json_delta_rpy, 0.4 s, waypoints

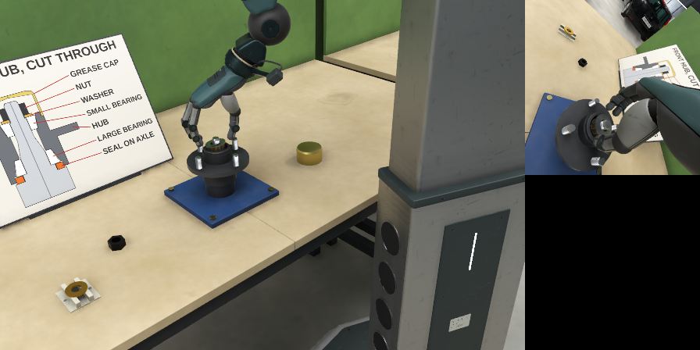R 157 378 138, 10 -1 -99, 14 99 0, 47, tips 15 16 124, 24 78 126, 7 78 126. Base. Camera -788 578 599, 83 -26 -50, -32 -95 -5

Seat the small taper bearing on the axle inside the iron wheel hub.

{"arm": {"position": {"x": 0.8, "y": -0.9, "z": 3.3}, "rotation": {"roll": 0.8, "pitch": 5.4, "yaw": -8.2}, "thumb": {"thumb_x": -0.1, "thumb_y": 0.2, "thumb_z": 0.0}, "index": {"index_x": 0.0, "index_y": -0.1, "index_z": 0.0}, "middle": {"middle_x": 0.0, "middle_y": -0.1, "middle_z": 0.0}}}
